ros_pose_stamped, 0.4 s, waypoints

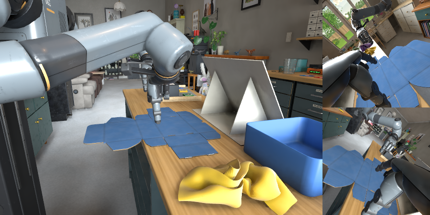R 413 -163 937, 1 25 -97, 3 97 25, 71, tips 17 -13 122, 29 105 124, 6 44 75, -13 40 67. L 415 154 935, 1 -25 -97, -4 97 -25, 71, tips 17 13 122, 29 -105 124, 6 -44 75, -13 -40 67. Base. Camera 343 -720 1096, 15 95 -27, 99 -16 -1
right_pose: {position: {x: 0.4125, y: -0.1634, z: 0.9366}, orientation: {x: 0.016, y: 0.992, z: 0.125, w: 0.003}}
right_gripper: {position: 0.0709}
right_thumb: {thumb_x: 0.0169, thumb_y: -0.0130, thumb_z: 0.1218}
right_index: {index_x: 0.0290, index_y: 0.1050, index_z: 0.1235}
right_middle: {middle_x: 0.0056, middle_y: 0.0438, middle_z: 0.0750}
right_ring: {ring_x: -0.0131, ring_y: 0.0403, ring_z: 0.0671}
left_pose: {position: {x: 0.4151, y: 0.1539, z: 0.9351}, orientation: {x: -0.018, y: 0.992, z: -0.124, w: 0.000}}
left_gripper: {position: 0.0708}
left_thumb: {thumb_x: 0.0169, thumb_y: 0.0130, thumb_z: 0.1219}
left_index: {index_x: 0.0290, index_y: -0.1050, index_z: 0.1235}
left_middle: {middle_x: 0.0056, middle_y: -0.0438, middle_z: 0.0750}
left_ring: {ring_x: -0.0131, ring_y: -0.0404, ring_z: 0.0669}
base: {forward: 0.0000, left: 0.0000, turn_left: 0.000}

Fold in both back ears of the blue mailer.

right_pose: {position: {x: 0.4112, y: -0.1643, z: 0.9367}, orientation: {x: 0.016, y: 0.992, z: 0.125, w: 0.003}}
right_gripper: {position: 0.0707}
right_thumb: {thumb_x: 0.0168, thumb_y: -0.0126, thumb_z: 0.1220}
right_index: {index_x: 0.0291, index_y: 0.1050, index_z: 0.1235}
right_middle: {middle_x: 0.0056, middle_y: 0.0432, middle_z: 0.0757}
right_ring: {ring_x: -0.0130, ring_y: 0.0403, ring_z: 0.0672}
left_pose: {position: {x: 0.4147, y: 0.1528, z: 0.9351}, orientation: {x: -0.018, y: 0.992, z: -0.123, w: 0.001}}
left_gripper: {position: 0.0707}
left_thumb: {thumb_x: 0.0169, thumb_y: 0.0126, thumb_z: 0.1220}
left_index: {index_x: 0.0291, index_y: -0.1050, index_z: 0.1235}
left_middle: {middle_x: 0.0056, middle_y: -0.0432, middle_z: 0.0757}
left_ring: {ring_x: -0.0133, ring_y: -0.0403, ring_z: 0.0674}
base: {forward: 0.0080, left: 0.0004, turn_left: 0.095}
